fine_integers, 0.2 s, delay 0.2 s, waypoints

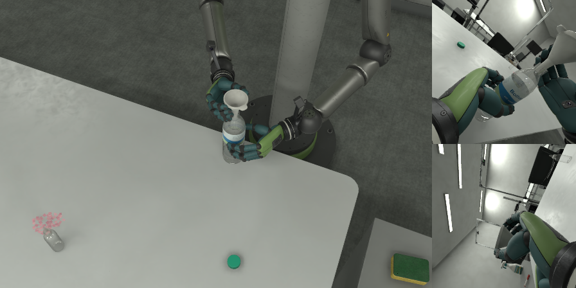R 561 303 1015, -8 88 46, 99 12 -5, 54, tips 15 13 124, 20 84 125, 5 79 125, -12 76 122, -28 78 109. L 562 310 859, 61 -78 -13, -79 -62 0, 55, tips 15 -12 125, 21 -81 126, 4 -81 125, -11 -81 122, -28 -79 109. Camera 1042 894 1930, -33 -46 -83, -81 59 -1
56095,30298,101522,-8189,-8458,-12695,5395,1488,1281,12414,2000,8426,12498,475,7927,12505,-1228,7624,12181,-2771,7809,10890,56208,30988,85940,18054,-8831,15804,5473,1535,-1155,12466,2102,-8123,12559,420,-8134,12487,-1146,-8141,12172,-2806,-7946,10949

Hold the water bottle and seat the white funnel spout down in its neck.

56153,30207,100683,-8194,-8450,-12694,3990,1627,2322,12322,1919,7678,12533,424,7922,12433,-1232,7661,12177,-2736,7874,10912,56228,30972,85745,18086,-8814,15763,4085,1510,-2050,12383,2096,-7768,12553,411,-7780,12418,-1129,-7978,12169,-2799,-8011,10952
